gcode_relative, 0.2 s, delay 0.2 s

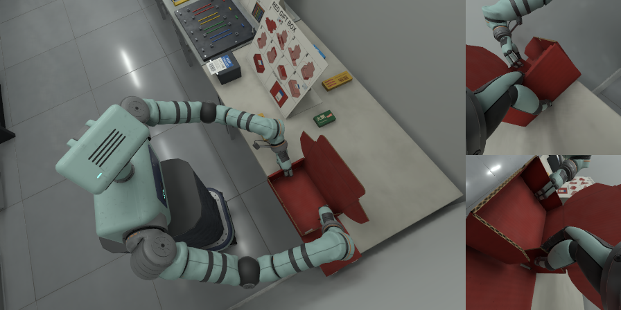R 614 -263 897, 26 0 -96, 17 98 5, 3, tips 10 31 104, 17 46 104, 2 46 104. L 544 -45 864, 3 -15 -99, -18 97 -16, 4, tips 13 -36 103, 16 -51 104, 4 -52 104. Base. Camera 350 -337 1859, 1 40 -92, 95 -29 -11

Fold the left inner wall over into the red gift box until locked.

T1 G91 G1 X-14.9 Y8.3 Z21.6 A2.0 B1.7 C-3.9 S43.4
T1 M100 (thumb) 0.7 -10.3 -0.5
T1 M100 (index) 1.0 11.5 -0.7
T1 M100 (middle) 0.9 11.3 0.3
T2 G91 G1 X-14.9 Y16.3 Z0.7 A0.0 B0.0 C0.0 S0.0
